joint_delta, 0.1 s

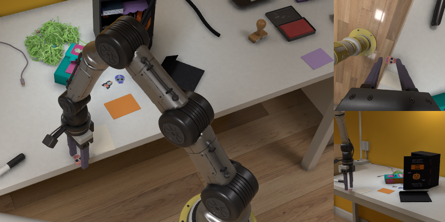R joints -28 42 6 111 0 21 103, 363 192 21, 0 0 -100, 97 26 0, 40. Camera -418 440 1238, 53 -34 -78, -45 -89 8

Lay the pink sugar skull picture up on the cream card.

R499495508501500496273500
